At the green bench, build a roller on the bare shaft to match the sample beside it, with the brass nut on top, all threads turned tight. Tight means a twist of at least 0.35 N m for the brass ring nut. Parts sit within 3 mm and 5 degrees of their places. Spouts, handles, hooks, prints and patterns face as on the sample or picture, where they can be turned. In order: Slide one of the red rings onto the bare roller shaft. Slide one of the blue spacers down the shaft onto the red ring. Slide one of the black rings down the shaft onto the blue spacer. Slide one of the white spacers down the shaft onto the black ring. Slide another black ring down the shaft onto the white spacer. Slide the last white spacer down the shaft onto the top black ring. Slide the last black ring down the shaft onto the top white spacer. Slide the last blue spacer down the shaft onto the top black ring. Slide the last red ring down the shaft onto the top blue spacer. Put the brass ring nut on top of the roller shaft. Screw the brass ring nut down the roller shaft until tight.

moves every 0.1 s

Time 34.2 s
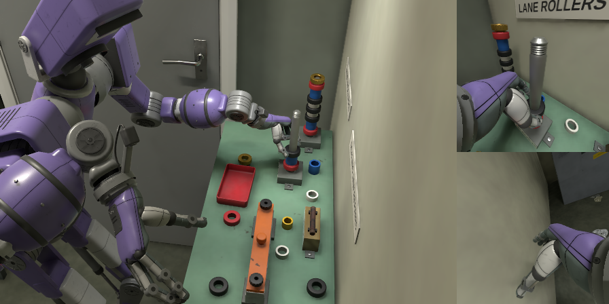C541 R485651364585552495479525406096t515488623i521606624m504606625r487607622e399647344 L547743536541583463433500426028t515480625i516419625m506455563r490457556e440721556

Lt500502500i500498500
Lt500507500i500495500m500500502r500501502
Lt500511500i500493500m500501506r500501505
Li499496500r500501505
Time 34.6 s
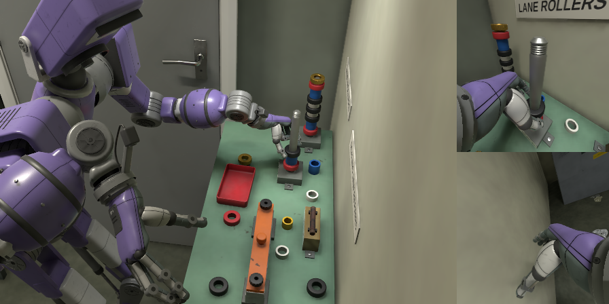C541 R485651364585552495479525406096t515488623i521606624m504606625r487607622e399647344 L547743536541583463433500426036t515486625i515414625m506456565r490458558e440721556

Li499500500m500500506r500501505
L496498503i500502500m500500506r500501505
L490495508r500501505
L480492507500498500500
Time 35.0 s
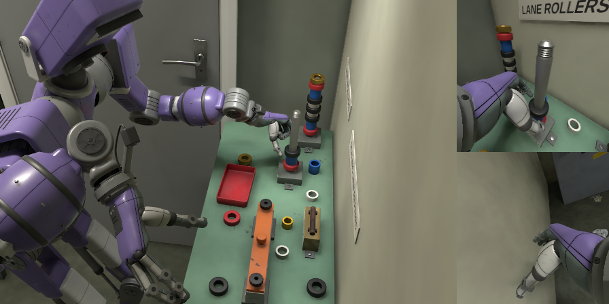C541 R486651364585552495479525406096t515488623i521606624m504606625r487607622e399647344 L544741538542583463433500425042t515492624i515414625m506456573r490460565e438721557

L469490498500496500500
L469489483500492501500m500500501
L478490466500489501500e499514474
L494495457501486501500e516516461
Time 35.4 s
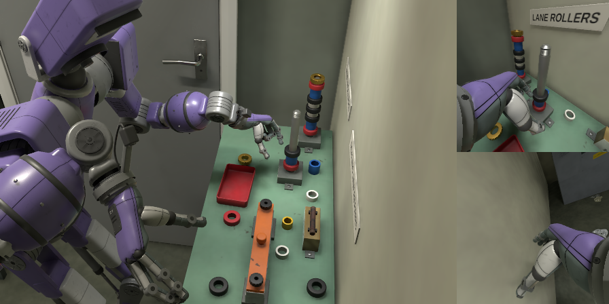C541 R485651364585552495479525406096t515488623i521606624m504606625r487607622e399647344 L533737528546583469444500417042t515492624i515414625m506456574r490460566e431725553

L510501455501484501500
L522507460500484501500
L529513467500484501500
L534519475501484501500e538494465
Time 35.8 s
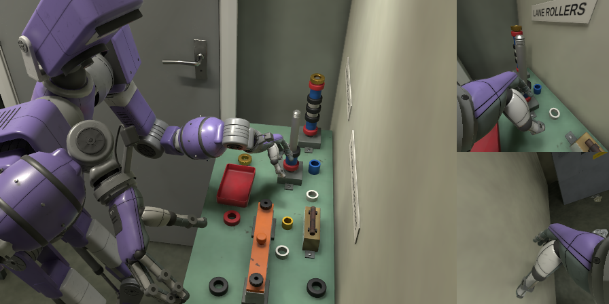C541 R485651363585553494479525406096t515488623i521606624m504606625r487607622e399647344 L544741512551584481467499406042t515492624i515414625m506456574r490460566e445729530

L537524483501485501500e543485482
L538527493500486501500t500496500i500505500e540482489
L534528500500489500500e535482492
L525526503500493500500i500505500e524486493
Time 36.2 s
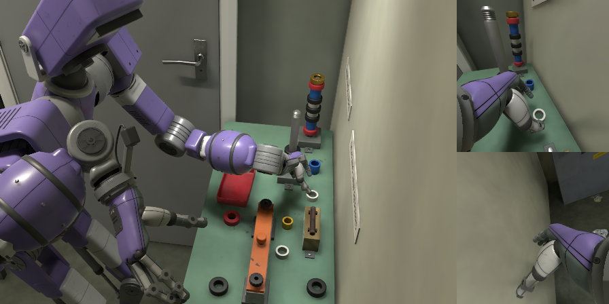C541 R486652364585553495479525406096t515488623i521606624m504606625r487607622e399647344 L560753510553585493486501401037t515489625i515419625m506456574r490460566e463722524

L514522504t500501500i500501500e512493495
L506515502499499500500t500496500i500505500m500500499r500500499
L501507501t500499500i500501500m500501500r500500501
Lt500498500i500503500m500501500r500501500
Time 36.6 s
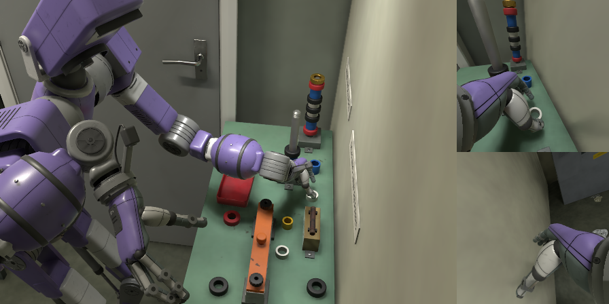C541 R485651364585553495479525406096t515488623i521606624m504606625r487607622e399647344 L562758511553585493488500401033t515487625i515422626m506456574r490460565e466720522

L500501500i500498500m500500501r500500501
Lt500499500
L500500500
L500503500
L500510501
L500514500
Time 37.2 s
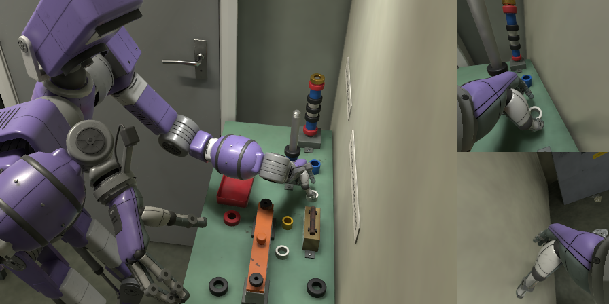C541 R485651364585552495479525406096t515488623i521606624m504606625r487607622e399647344 L562759511553585493487500401033t515487625i515420625m506456575r490460566e466720522

L500516500
L500514500t500495500i500505500
L500511500
L499507500t500495500i500505500
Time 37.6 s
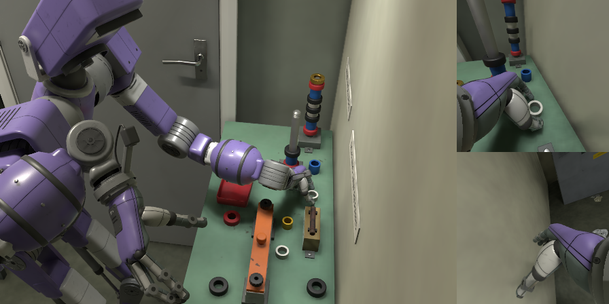C541 R486651364585552495479525406096t515488623i521606624m504606625r487607622e399647344 L562766511553585493487500401030t515485625i515422626m506456575r490460566e465720520

Lt500496500i500505500
Lt500496500i500505500
Lt500496500i500505500
Lt499495500i499506500
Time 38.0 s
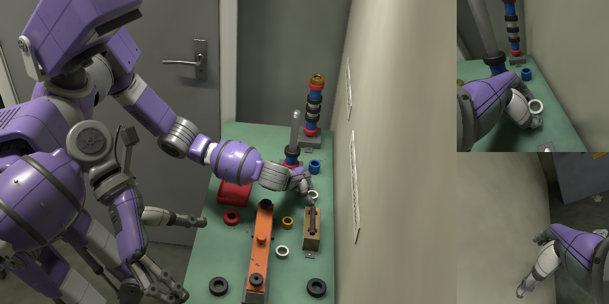C541 R485651364585552495479525406096t515488623i521606624m504606625r487607622e399647344 L562767511553585493487500401024t516480625i516427626m506456575r490460566e465721520

Lt499495500i499506500
Lt499495500i499506500
L500502500t500498499i500504499
Lt500493498i501508498m500500498r500500498
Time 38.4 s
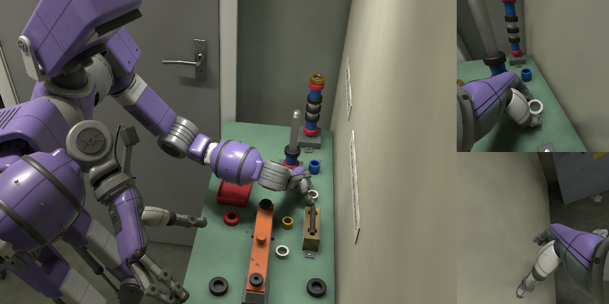C541 R485651364585552495479525406096t515488623i521606624m504606625r487607622e399647344 L562767511553585493487500401019t515478625i515430626m506456575r490460566e465720520

L500497500t501489497i502512496m500500497r500500497
L499488500t501488498i502513497m500500497
L498474501500501500500t501490498i501510498m500500497r500500497
L494463502t500493499i500506499m500500497r500500497
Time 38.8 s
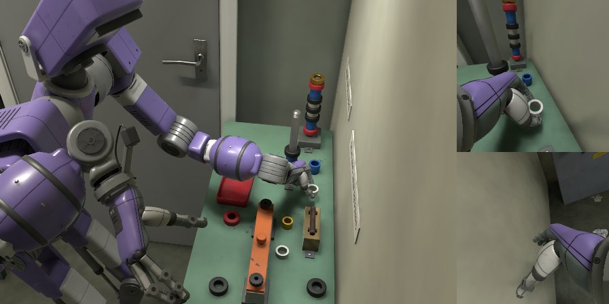C541 R486652364585553495479525406096t515488623i521606624m504606625r487607622e399647344 L562761511553585493487500401018t515477624i516432625m506456571r490460563e465721522

L491457502500503500500t500494499i500505499m500500497e498500516
L488453503500507500500t500493499i500507499m500500497r500500497
L486452504500511500500t501491498i501508498m500500497
L485452504500513501500i501510498m500500497r500499497
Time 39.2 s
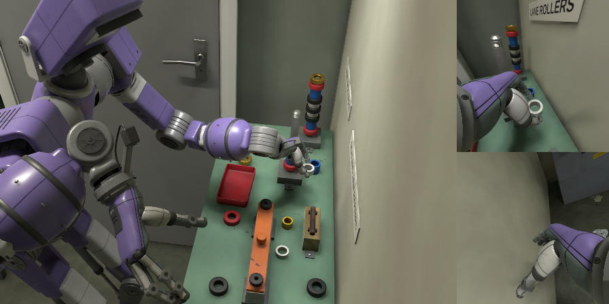C541 R486651364585552495479525406096t515488623i521606624m504606625r487607622e399647344 L555738512552585486475500403018t515477624i515431626m506456567r490460560e463721530

L485452503500514501500t501489498m500500497e499494525
L486452503500515500500t501488497i502512497m500500497r500499498
L487452505500516500500r500499498
L488454508500516500500t500488498m500499498
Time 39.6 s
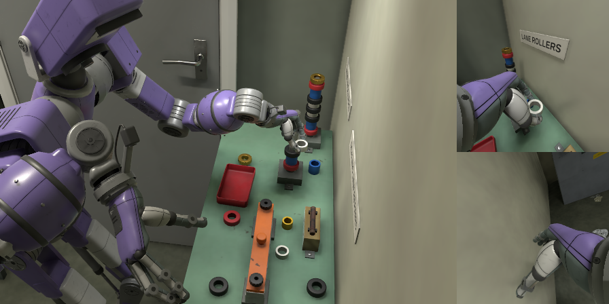C541 R486651364585552495479525406096t515488623i521606624m504606625r487607622e399647344 L550720514548585477456500410018t516477624i515432625m506456564r490458557e463718540

L492455515500515500500r499499499e506485526
L496459526500514500500
L501470534500513500500t500490498i501509498r500499499
L504483540500510500500t501491498i501508498
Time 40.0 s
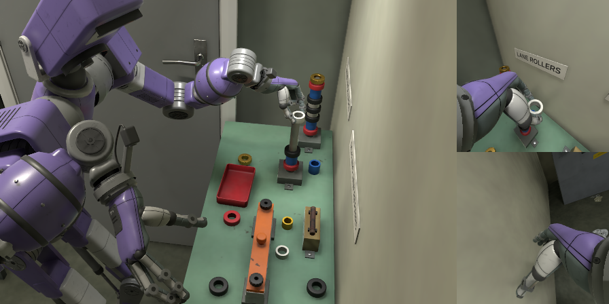C541 R486651364585552495479525406096t515488623i521606624m504606625r487607622e399647344 L547702526541585467436500423019t515477624i515432625m506455563r490457556e464711552

L504494537500506500500t500495499i500505499m500500501r500500501
L502501527m500500502r500501502
L501503516
L501502507500500500500i501505499m500501502r500501502
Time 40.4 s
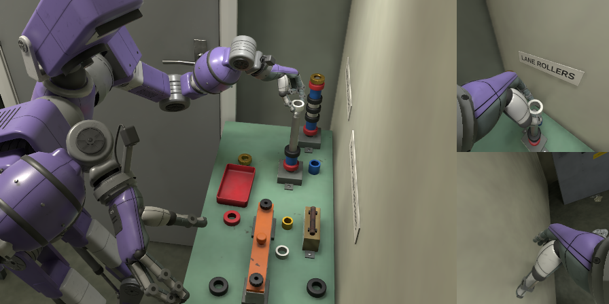C541 R485651364585552495479525406096t515488623i521606624m504606625r487607622e399647344 L548702536540585465433500425019t515477624i515431625m506455565r490458557e459710559

Lm500501502
L500500500
hold
L500503500
L500508501
